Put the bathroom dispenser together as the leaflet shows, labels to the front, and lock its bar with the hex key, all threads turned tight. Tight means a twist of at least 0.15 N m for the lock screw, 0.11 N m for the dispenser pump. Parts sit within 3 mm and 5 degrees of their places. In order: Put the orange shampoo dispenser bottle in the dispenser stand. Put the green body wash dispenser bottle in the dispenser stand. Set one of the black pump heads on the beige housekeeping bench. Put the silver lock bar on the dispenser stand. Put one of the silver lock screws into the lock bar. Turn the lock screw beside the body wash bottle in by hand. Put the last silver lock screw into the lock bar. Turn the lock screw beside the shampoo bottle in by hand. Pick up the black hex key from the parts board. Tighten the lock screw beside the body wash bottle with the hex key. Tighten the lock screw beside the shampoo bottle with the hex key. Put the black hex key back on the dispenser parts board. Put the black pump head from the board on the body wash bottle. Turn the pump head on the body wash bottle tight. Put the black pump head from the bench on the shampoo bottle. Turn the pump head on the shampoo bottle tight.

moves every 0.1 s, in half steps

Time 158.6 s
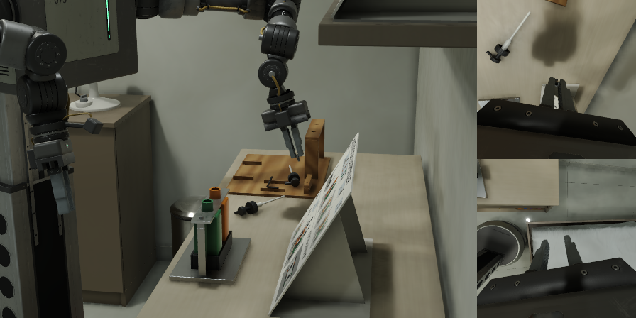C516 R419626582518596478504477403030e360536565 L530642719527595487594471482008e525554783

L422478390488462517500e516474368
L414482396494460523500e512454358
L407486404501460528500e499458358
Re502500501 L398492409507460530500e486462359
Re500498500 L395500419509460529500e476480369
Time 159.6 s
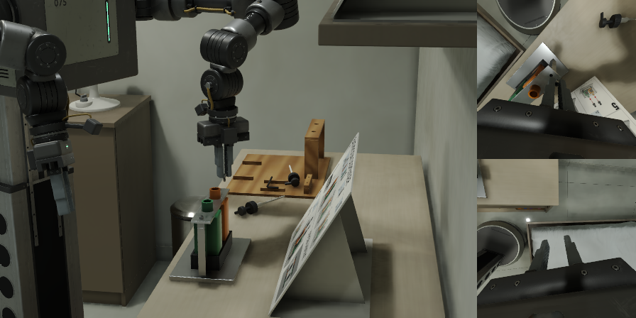C516 R418626581518596478504477403030e360537565 L486642680500600500591500542008e518549725

L488506492e494506487
L496506501
L502498501498500499500
hold
hold
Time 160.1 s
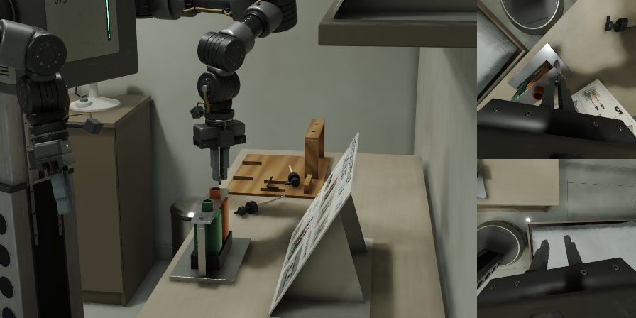C516 R419626582518596478504477403030e360536565 L484643679499600500590501544008e518550724

L500502500
L500506500
L500510500
L500510500
L500510500501500498500
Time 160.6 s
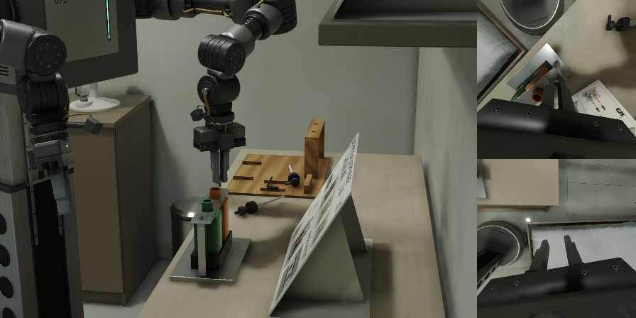C516 R419626582518596478504477403030e360536565 L484645679499600500590501544008e517551723

L500508500
L500508500
L500508500
L500508500
L500508500
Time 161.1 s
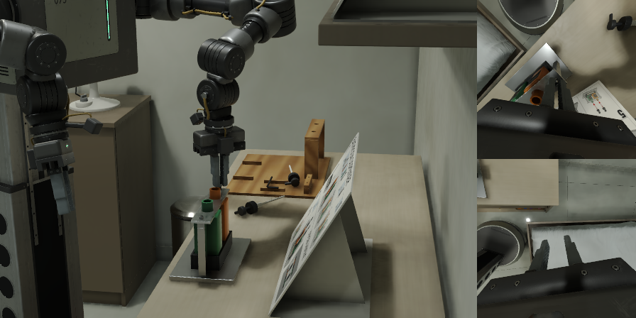C516 R419626582518596478504477403030e360536565 L484647679500600500590500544008e517553723

L500508500
L500510500
L500508500
hold
L500500500
hold
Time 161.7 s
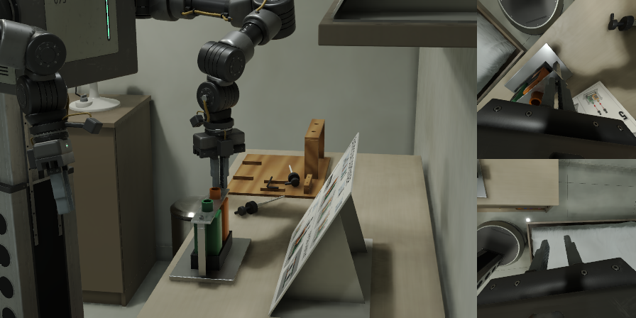C516 R418626582518596478504477403030e360536565 L484648679500600500590500544008e517554723

hold
hold
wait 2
L501500498500524500500
L501502498500552500500
L501502498500584500500
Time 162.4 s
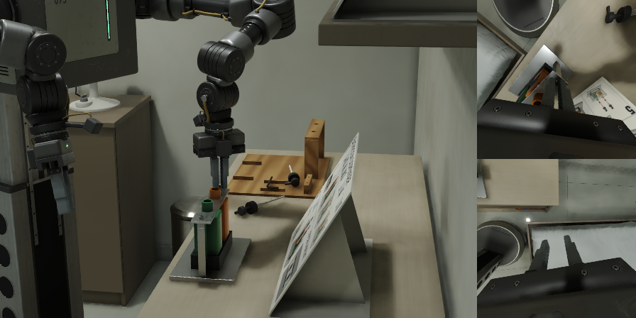C516 R419626582518596478504477403030e360536565 L484648679500600500596500528008e517553722

L501502498499606502500e499480496
L503502499499620502500
L503502499498624499500
L503502499499624497500
L503502499498622499500e496476488
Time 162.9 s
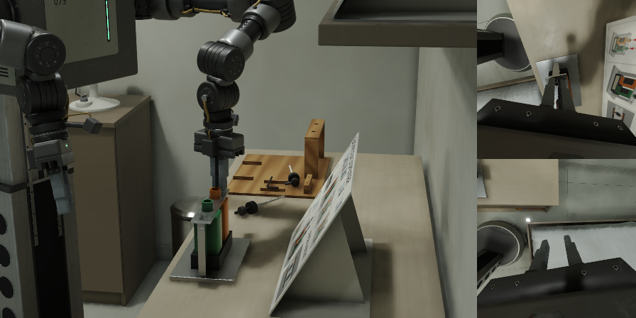C516 R418626582519596478504477403030e360536565 L484648679500600500575500434008e516549721

L503502499500622500500
L503502499499624497500
L503502499499624497500
L503502499498622499500e493478489
L503502499500624500500
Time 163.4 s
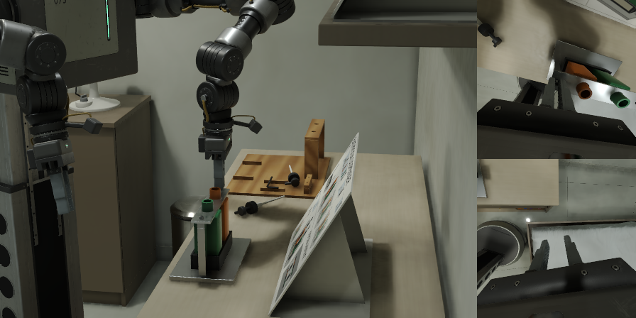C516 R418626582518596478504477403030e360536565 L484648679500600500478500402008e515543718

L503502497500624500500
L503502497498624499500e496494494
L503502497498622499500e500500500
L503502497498622499500
L503502497498622499500e500502500
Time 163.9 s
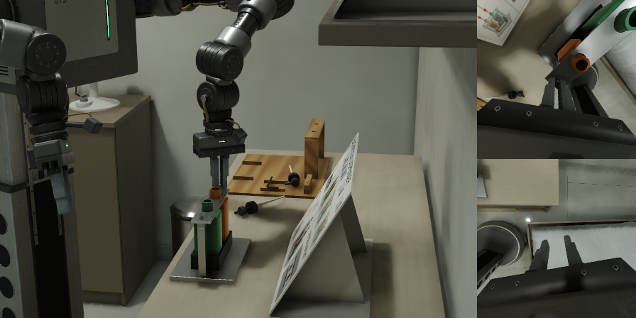C516 R418626582518596478504477403030e360536565 L484648679500600500404500473008e514540716

L503502497498624499500
L503502497498622499500e501502503
L501502496498624499500e501508503
L501502496500624500500
L501502496500624500500e499502497
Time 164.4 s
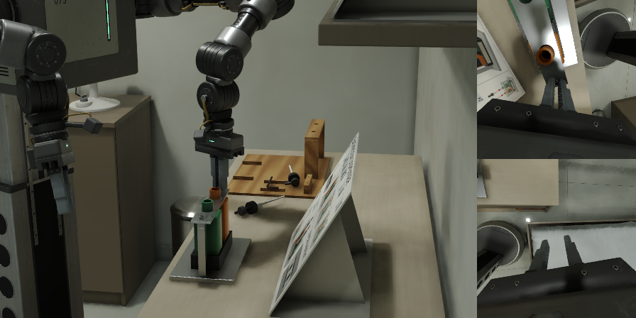C516 R419626582519596478504477403030e360536565 L484649679500600500431500572008e514541716

L501502496498622499500e500504500
L501502496498624499500
L501502496500618500500
L501502496500598500500
L501502498500574500500
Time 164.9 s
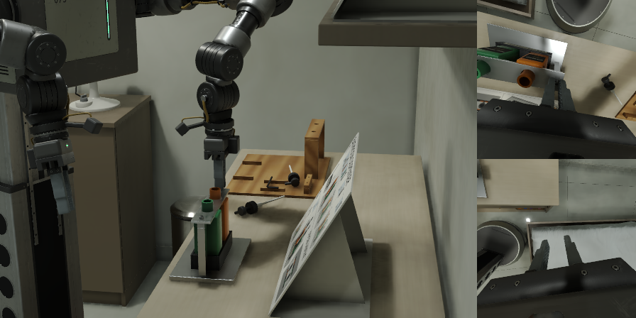C516 R418626582518596478504477403030e360536565 L484649679500600500525500597008e513539715

L501502498500542500500
hold
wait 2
L500500500500500500500
hold
hold
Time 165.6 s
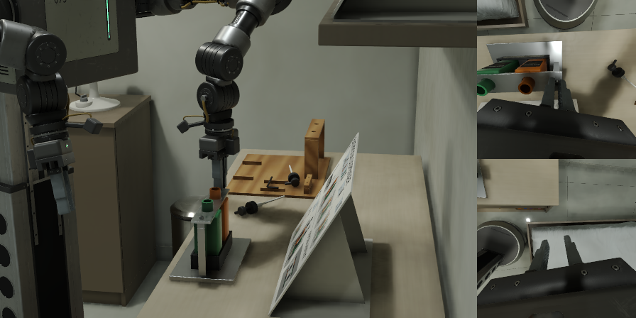C516 R419626582518596478504477403030e360536565 L484649679500600500542500591008e512538715

hold
L500500500500500500510
L500500500500500500509
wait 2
L500500500500490500500
L500502500500470500500
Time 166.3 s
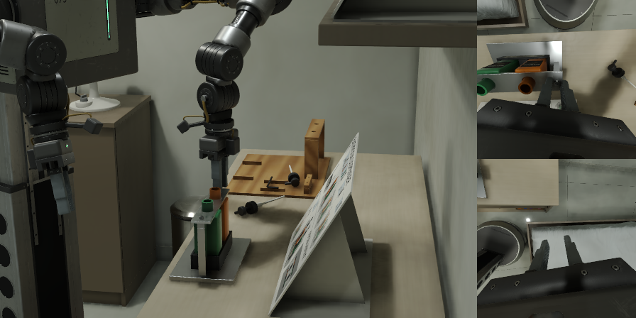C516 R419626582518596478504477403030e360536565 L484649679500600500540500591017e512538715

L500502500498442499500
L500500500498414499500
L502500501500394500500
L500500500500388500500
L499500502500386500500e507516511
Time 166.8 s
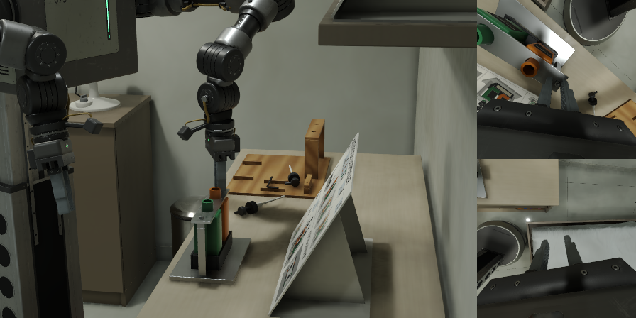C516 R419626582518596478504477403030e360536565 L484649679500600500467500594017e514543717

L499498502500384500500
L500500500500384500500
L500500500500384500500
L500500500500384500500
L499500502500384500500e504516508
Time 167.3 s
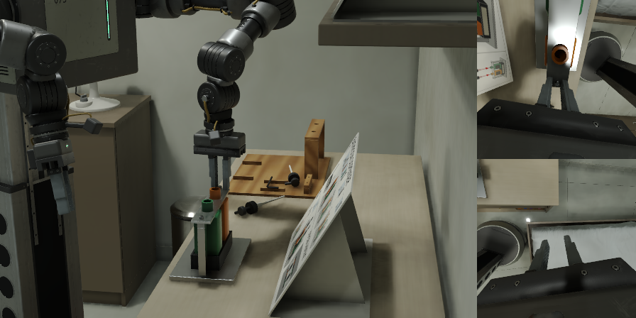C516 R419626582518596478504477403030e360536565 L484649679500600500402500521017e516548720

L500500500500384500500
L500500500501384498500
L498500499500384500500
L500500500500382500500
L501500503500384500500e502518507
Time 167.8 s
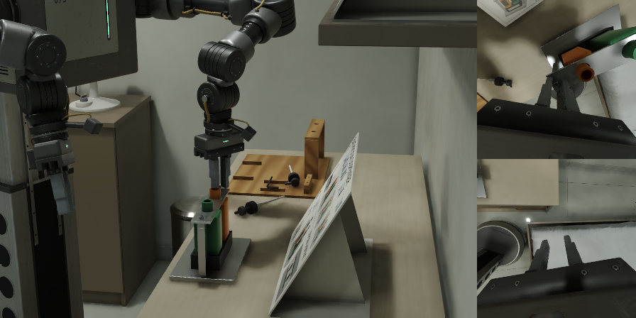C516 R419626582518596478504477403030e360536565 L484649679500600500431500428017e517553722

L500500500501384498500
L498500499500384500500e498496495
L498500499500384500500e499488496
L500498500500384500500
L499500502500384500500e501512504
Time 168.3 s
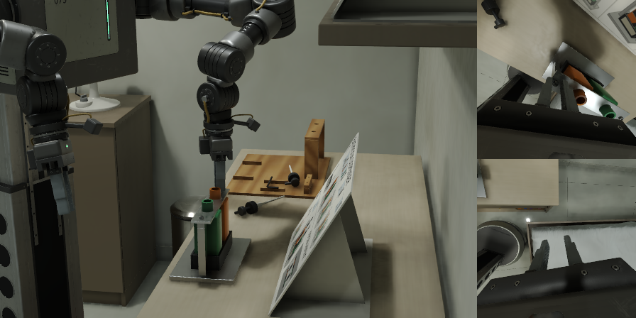C516 R418626582518596478504477403030e360536565 L484649679500600500526500403017e517554723

L502500501500384500500e500496500
L502502501500384500500
L500500500500384500500e500504500
L498498499500384500500e499496497
L500498500500384500500e498494495
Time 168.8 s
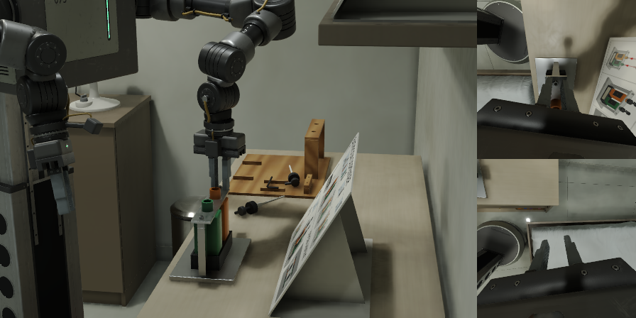C516 R419626582518596478504477403030e360536565 L484649679500600500596500472017e517554723

L500500500500384500500
L499502502500392500500e501516504
L499500502500412500500
L500500500500442500500
L500500500500472500500
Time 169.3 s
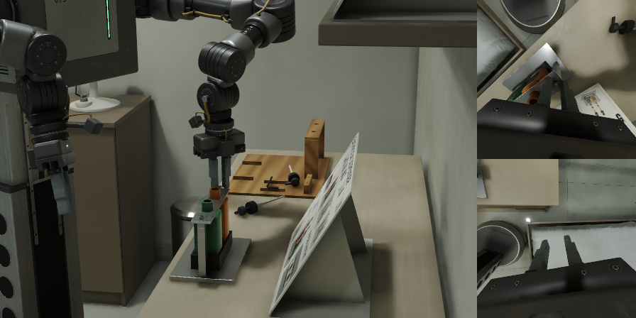C516 R419626582518596478504477403030e360536565 L484649679500600500586500551017e517556723

hold
hold
L499500502500500500483
hold
L500500500
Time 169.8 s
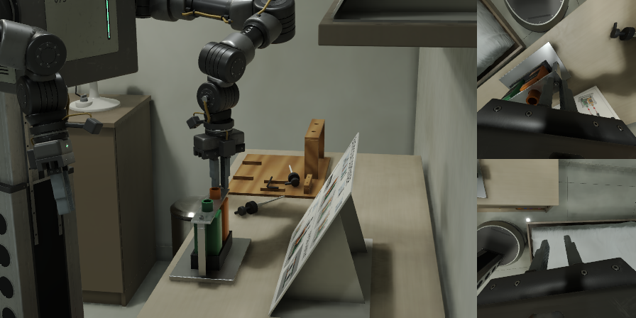C516 R419626582518596478504477403030e360536565 L484649679500600500583500555009e517556724

hold
L502500501500502500500
L502500501500520500500
L502500501500544500500
L500500500500578500500e498484493
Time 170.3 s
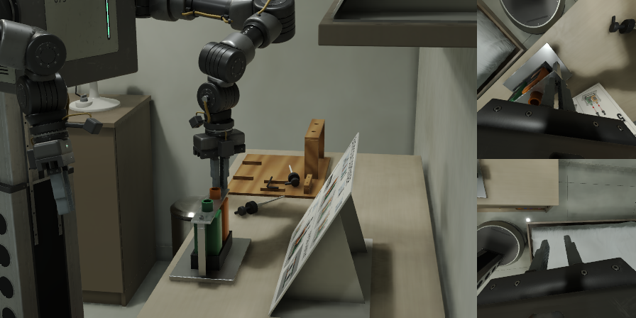C516 R418626582518596478504477403030e360536565 L484649679500600500590500543009e517556724

L502500501500606500500
L502500501500622500500
L502500501501624498500e496476488
L502500501499626497500
L502500501500624500500
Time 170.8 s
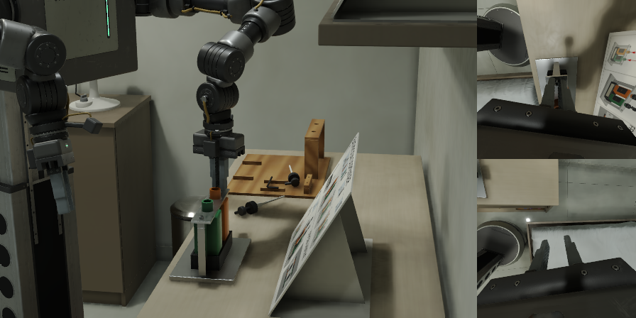C516 R419626582519596478504477403030e361536565 L484649679500600500584500446009e516551721

L502500501500624500500e496476488
L504500501500624500500
L504500501501624498500
L504500499501626498500
L504500499501624498500e494478487
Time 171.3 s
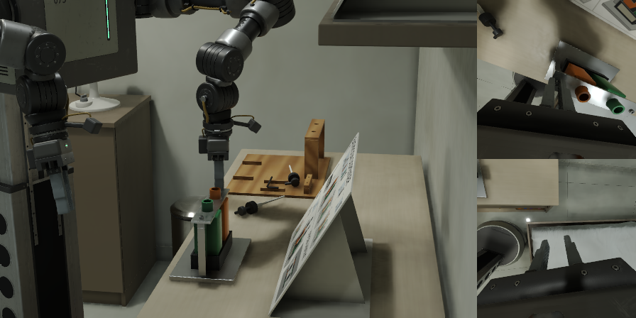C516 R418626582519596478504477403030e360536565 L484649679500600500490500401008e515546719

L504500499498624499500
L503500499498626499500e493472489
L503500499500624500500
L503500499501626498500e498492495
L503500499500626500500
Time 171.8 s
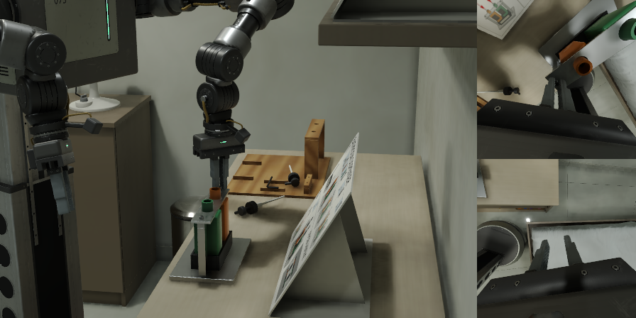C516 R418626582518596478504477403030e360536565 L484649679500600500407500463008e514541716

L503500499500624500500
L503500499500624500500e500500500
L501500498500624500500
L501500498500626500500e504506506
L501500498500624500500
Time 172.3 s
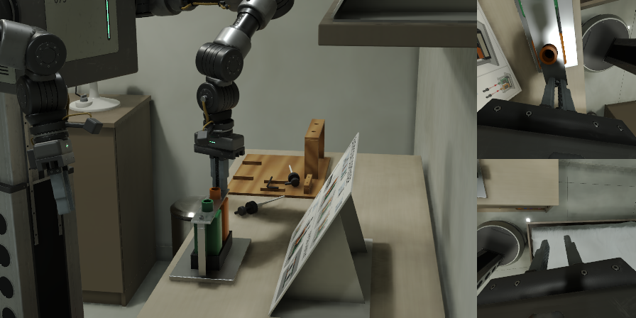C516 R419626582518596478504477403030e360536565 L484649679500600500424500566008e514541716

L501500498500626500500
L501500498500624500500e500502500
L501500498500624500500
L501500498500606500500
L500500500500580500500
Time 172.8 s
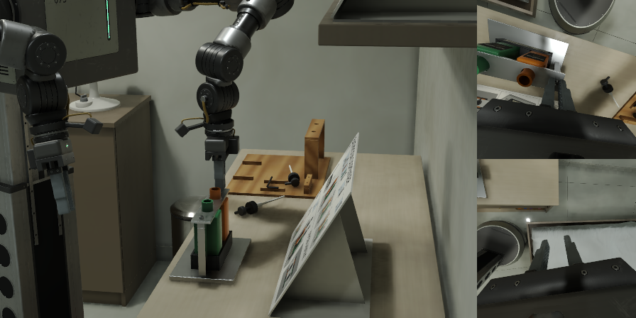C516 R419626582518596478504477403030e360536565 L484649679500600500520500598008e513540716

L500500500500546500500
L500500500500520500500
hold
hold
L500500500500500500510
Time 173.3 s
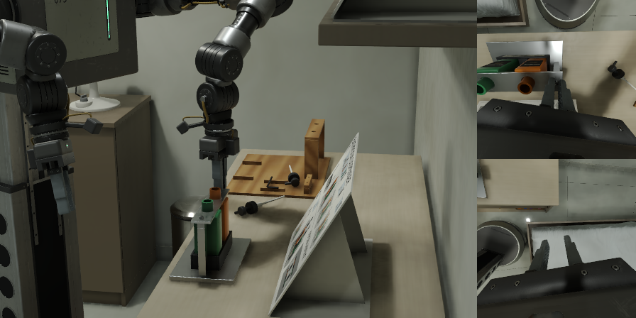C516 R419626582518596478504477403030e360536565 L484649679501600500540500591008e513539715

L500500500500500500509
hold
hold
L500500500500498500500
L500500500500480500500
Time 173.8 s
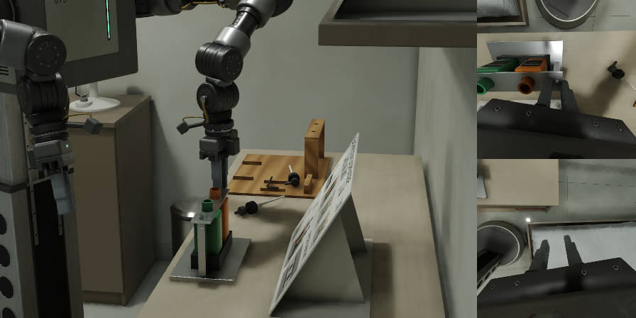C516 R419626582518596478504477403030e360536565 L484649679501600500539500592017e513539715

L500500500500454500500
L500500500500422500500
L500500500500394500500
L499500502500380500500
L499500502498376499500
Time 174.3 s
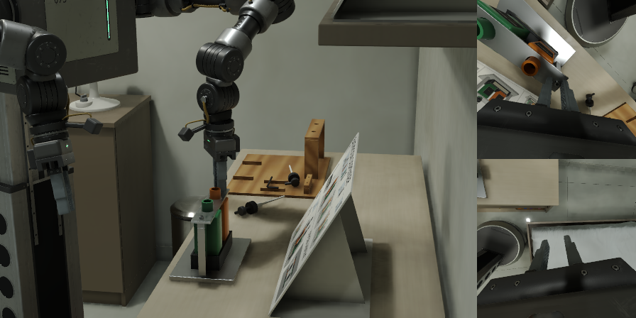C516 R419626582518596478504477403030e360536565 L484649679500600500460500592017e514543717

L497500501498376499500
L498500499500374500500
L500498500500374500500e504520508
L500500500500376500500
L499500502498376499500
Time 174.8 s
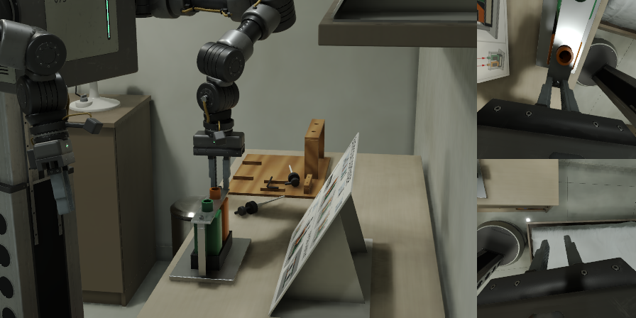C516 R419626582518596478504477403030e360536565 L484649679500600500400500506017e516549720

L499502502498376499500e502520507
L500500500500374500500
L500500500500376500500
L500500500500374500500
L500500500500376500500e499500497
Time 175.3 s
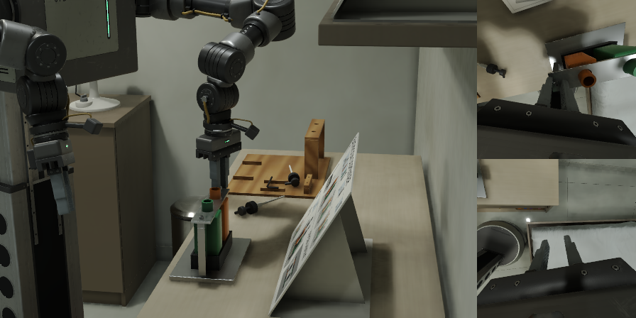C516 R419626582518596478504477403030e361536565 L484649679500600500450500414017e517555723

L500500500500376500500e499490496
L500498500500376500500
L499500502500374500500e500502500
L500500500500374500500e498494495
L500500500500374500500
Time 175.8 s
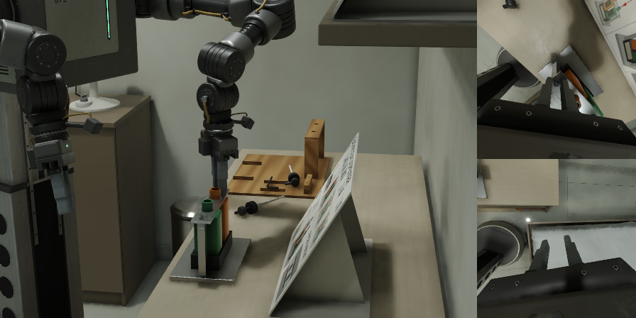C516 R419626582518596478504477403030e360536565 L484649679500600500553500415017e517553722

L500500500500376500500e500502500
L499500502500376500500e501492498
L500498500500376500500
L500500500500376500500
L500500500500376500500e501512504
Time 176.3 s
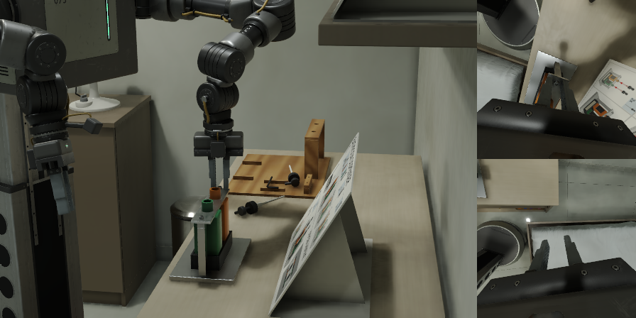C516 R419626582518596478504477403030e360536565 L484649679500600500600500509017e517555723

L500500500500394500500e498492495
L500500500500420500500
L500500500500454500500
L500500500500480500500
hold
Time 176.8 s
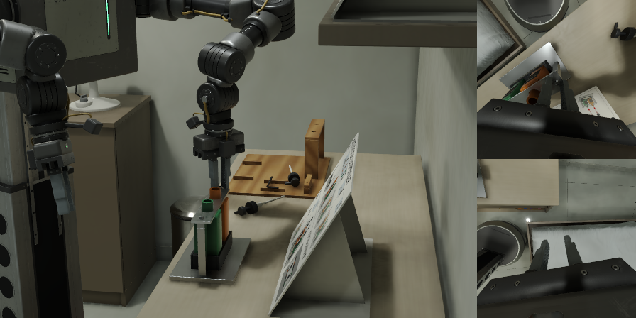C516 R419626582518596478504477403030e361536565 L484649679500600500583500555017e517555723

L499500502
hold
L500500500500500500483
L500500500
hold
hold
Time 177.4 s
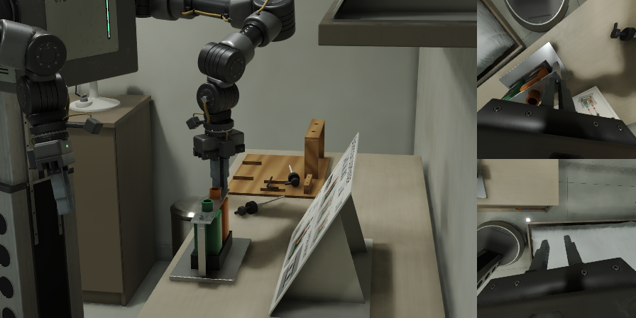C516 R419626582518596478504477403030e361536565 L484649679500600500583500555009e517555723

L499500502500510500500e501492498
L499500502500532500500e501490498
L499500502500562500500
L499500502500594500500
L499500502500614500500e498478493
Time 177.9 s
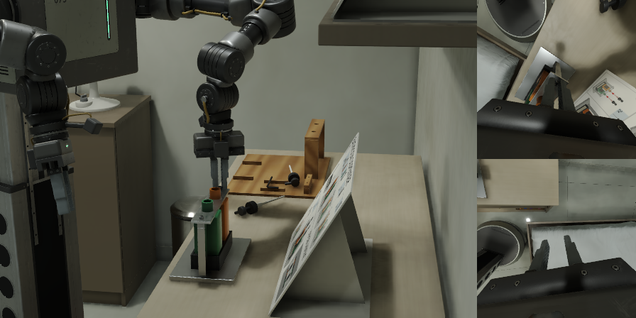C516 R419626582518596478504477403030e360536565 L484649679500600500600500508009e517553722

L499500502500622500500
L499500502500624500500
L502500501500624500500e495476490
L502500501501626498500
L502500501501624498500
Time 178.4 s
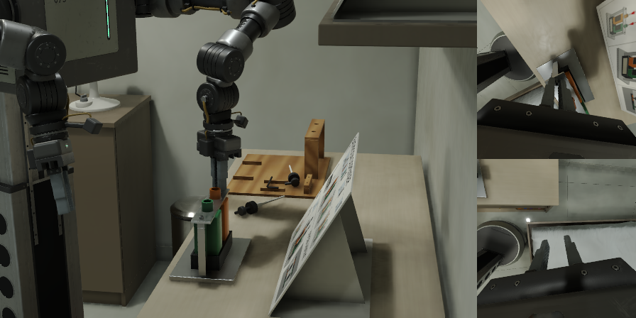C516 R418626582518596478504477403030e360536565 L484649679500600500553500415009e516547720

L502500501501626498500
L502500501500624500500e492474487
L502500501500626500500
L502500501501624498500
L503500499501626498500e498492495
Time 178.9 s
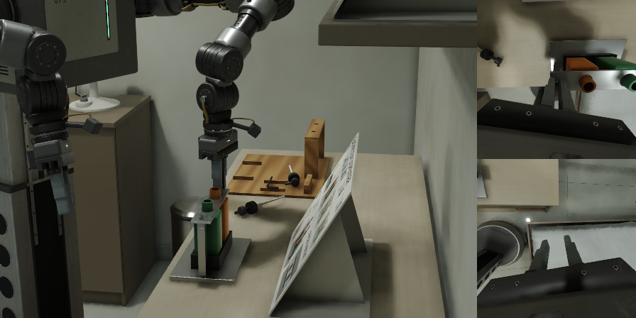C516 R418626582518596478504477403030e360536565 L484649679500600500449500414009e514542717

L503500499500626500500
L503500499500624500500
L501500498500626500500e500504500
L501500498500626500500
L501500498500624500500
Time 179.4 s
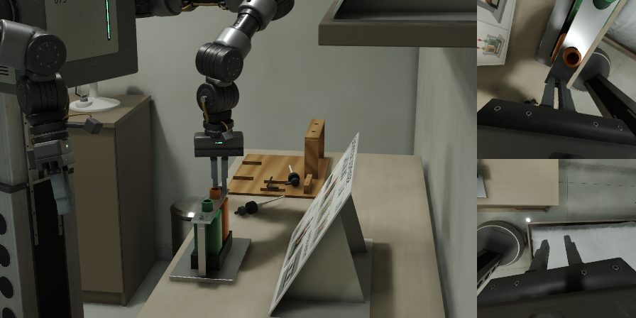C516 R419626582518596478504477403030e360536565 L484649679500600500400500506009e514541716

L501500498500626500500e503500503
L501500498500626500500
L501500498500624500500e504506506
L499500497500626500500
L499500497500626500500
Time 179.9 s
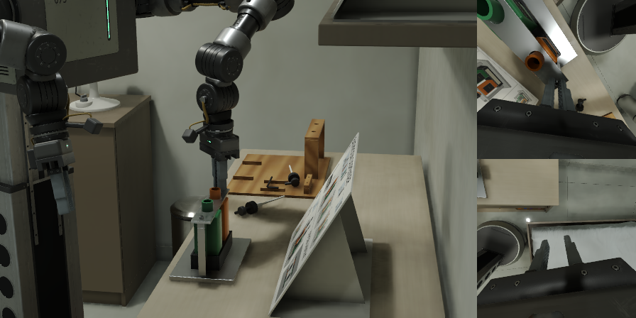C516 R419626582518596478504477403030e360536565 L484649679501600500460500592009e514541716

L498500499499626502500
L498500499500618500500
L498500499500592500500
L498500499500564500500
L498500499502532501500
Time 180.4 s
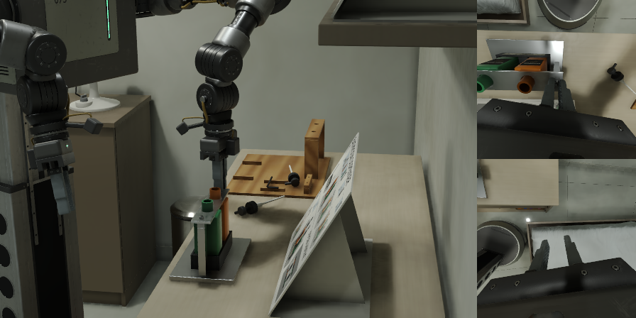C516 R419626582518596478504477403030e360536565 L484649679501600500540500592009e512537714

hold
L498500499500502500500
hold
hold
L498500499499498502510
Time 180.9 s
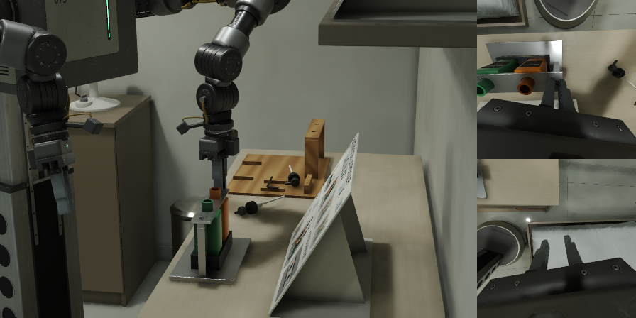C516 R419626582518596478504477403030e360536565 L484649679501600500542500591009e512537714

L498500499499498502509
hold
L502500501500500500500
L502500501500498500500
L501500503500480500500
L499500502500456500500
